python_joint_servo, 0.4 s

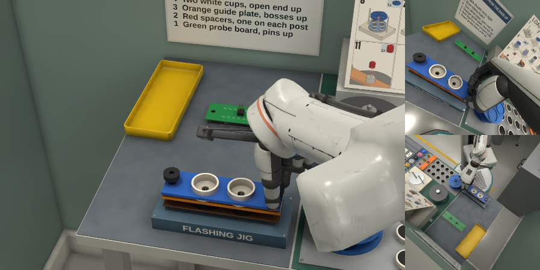R joints 24 -19 135 -43 41 43, 436 -222 91, 0 1 -100, 57 -82 0, 34, tips 21 39 177, 33 93 177, 9 95 178, -14 60 81, -32 59 74. Torso joints 366. Base. Camera -105 412 892, 58 -51 -63, -68 -74 -3
arm.servo_j([0.421, -0.325, 2.356, -0.746, 0.713, 0.745])
arm.gripper.move(0.034)
arm.move_thumb(0.021, 0.039, 0.177)
arm.move_index(0.033, 0.093, 0.177)
arm.move_middle(0.009, 0.095, 0.178)
arm.move_ring(-0.014, 0.060, 0.081)
arm.move_little(-0.032, 0.059, 0.074)
torso.move(0.366)
base.move(0.000, 0.000, 0.000)

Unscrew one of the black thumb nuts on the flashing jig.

arm.servo_j([0.434, -0.312, 2.339, -0.735, 0.714, 0.726])
arm.gripper.move(0.039)
arm.move_thumb(0.021, 0.038, 0.176)
arm.move_index(0.034, 0.096, 0.178)
arm.move_middle(0.009, 0.099, 0.177)
arm.move_ring(-0.014, 0.056, 0.092)
arm.move_little(-0.030, 0.056, 0.083)
